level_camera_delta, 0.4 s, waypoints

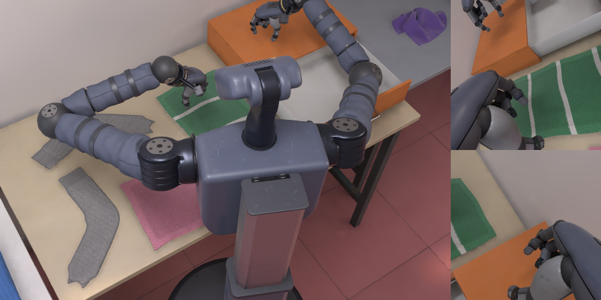R 186 1389 1493, 0 100 0, -89 0 46, 32, tips 15 14 125, 15 79 125, 6 43 74, -10 40 66, -22 39 60. L -31 1388 1208, 0 100 0, -62 0 -78, 32, tips 15 -14 125, 15 -79 126, 6 -44 74, -10 -40 66, -22 -39 60. Base. Camera 1615, 4 80 59, 100 -4 0

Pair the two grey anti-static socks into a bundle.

R500499499500500500501t500499500i500500500m500500500r500501499l500500500 L500500499500500500501t500500500i500500500m500500500r501500500l500500500 B499500648
